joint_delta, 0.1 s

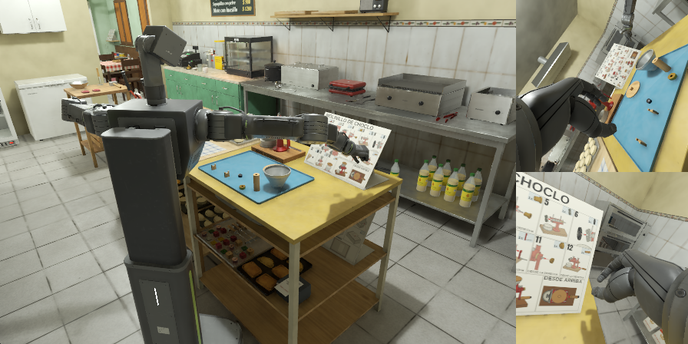R joints 77 88 -104 75 25 -34 116, 471 -719 160, 43 -16 -89, 28 -91 30, 4, tips 12 27 105, 13 52 105, 5 37 62, -8 34 55, -18 33 50. L joints 91 63 -105 124 76 -12 -10, 478 86 251, 40 -34 -85, -23 86 -46, 42, tips 13 -12 104, 20 -66 106, 5 -66 105, -8 -34 55, -18 -33 50. Torso joints 849. Base. Camera -987 -550 765, 89 18 -42, 19 -98 -3

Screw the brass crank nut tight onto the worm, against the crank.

R501501501501502500497501t500500500i500500500m500500500r500500500l501500500 L468386492471439480491501t500500500i500500500m500500500l500500500 T499 B500500500
